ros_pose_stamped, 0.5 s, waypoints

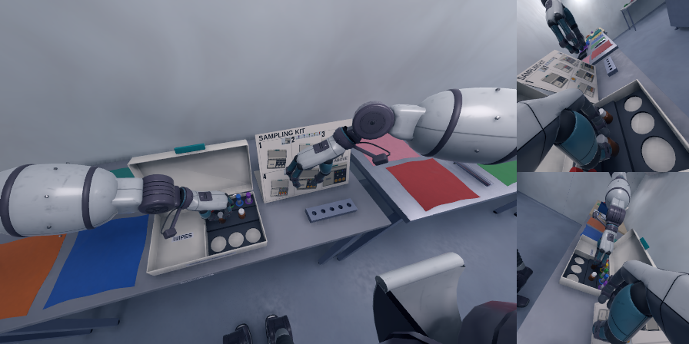R 426 -255 214, -1 0 -100, 25 97 0, 34, tips 21 31 153, 30 85 155, 5 85 155. L 444 49 78, 8 -4 -100, -18 98 -6, 11, tips 22 -41 153, 30 -71 154, 6 -73 154. Base. Head -14 50. Camera 130 -19 673, 62 -15 -77, -24 -97 0
right_pose: {position: {x: 0.4255, y: -0.2547, z: 0.2135}, orientation: {x: -0.128, y: -0.992, z: 0.002, w: 0.002}}
right_gripper: {position: 0.0341}
right_thumb: {thumb_x: 0.0210, thumb_y: 0.0306, thumb_z: 0.1533}
right_index: {index_x: 0.0296, index_y: 0.0849, index_z: 0.1546}
right_middle: {middle_x: 0.0053, middle_y: 0.0852, middle_z: 0.1549}
left_pose: {position: {x: 0.4444, y: 0.0491, z: 0.0784}, orientation: {x: -0.091, y: 0.995, z: -0.026, w: 0.036}}
left_gripper: {position: 0.0105}
left_thumb: {thumb_x: 0.0217, thumb_y: -0.0412, thumb_z: 0.1525}
left_index: {index_x: 0.0300, index_y: -0.0714, index_z: 0.1540}
left_middle: {middle_x: 0.0062, middle_y: -0.0728, middle_z: 0.1537}
base: {forward: 0.0000, left: 0.0000, turn_left: 0.000}
head: {pan: -0.244, tilt: 0.873}

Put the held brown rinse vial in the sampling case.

right_pose: {position: {x: 0.4264, y: -0.2548, z: 0.2135}, orientation: {x: -0.128, y: -0.992, z: 0.002, w: 0.002}}
right_gripper: {position: 0.0339}
right_thumb: {thumb_x: 0.0210, thumb_y: 0.0307, thumb_z: 0.1533}
right_middle: {middle_x: 0.0053, middle_y: 0.0851, middle_z: 0.1549}
left_pose: {position: {x: 0.4444, y: 0.0491, z: 0.0684}, orientation: {x: -0.091, y: 0.995, z: -0.027, w: 0.036}}
left_gripper: {position: 0.0000}
left_thumb: {thumb_x: 0.0233, thumb_y: -0.0551, thumb_z: 0.1483}
left_index: {index_x: 0.0294, index_y: -0.0617, index_z: 0.1504}
left_middle: {middle_x: 0.0066, middle_y: -0.0671, middle_z: 0.1512}
base: {forward: -0.0004, left: 0.0000, turn_left: 0.000}
head: {pan: -0.245, tilt: 0.873}
